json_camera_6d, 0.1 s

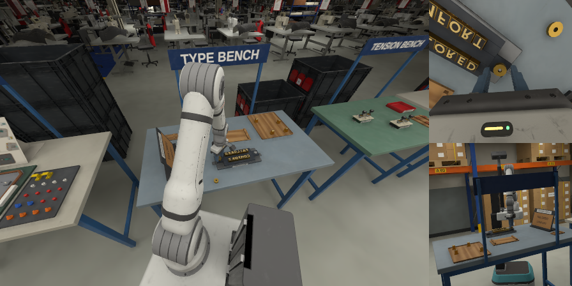R 29 85 876, 0 70 72, -60 58 -56, 40. Base. Head -77 46. Camera 747, 0 -70 -72
{"arm": {"position": [0.029, 0.085, 0.876], "rotation": [0.802, 0.427, -0.417, -0.597, 0.576, -0.559], "gripper": 0.040}, "base": [0.000, 0.000, 0.000], "head": [-1.337, 0.800]}

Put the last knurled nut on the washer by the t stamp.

{"arm": {"position": [0.026, 0.087, 0.852], "rotation": [0.942, 0.240, -0.236, -0.336, 0.676, -0.656], "gripper": 0.040}, "base": [0.000, 0.000, 0.000], "head": [-1.337, 0.800]}
